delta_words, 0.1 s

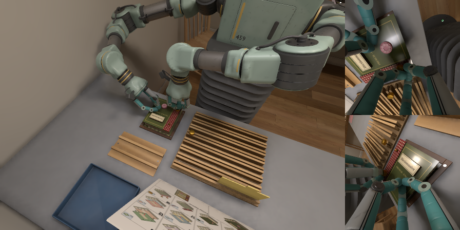R -55 538 429, 68 67 -30, -62 74 27, 0, tips 0 -9 147, 7 3 147, -6 3 146. L 34 536 429, 1 100 0, 28 -1 96, 8, tips 0 11 144, -9 -4 134, -12 9 141. Base. Camera 588, 2 81 59, 100 -2 0

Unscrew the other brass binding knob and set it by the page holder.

R down 1 near 1 tipaway 0t500503498i496499498m504498498 L left 1 down 1 near 4 tipaway 0 open 17t500510502i526492512m493482505 B500500500
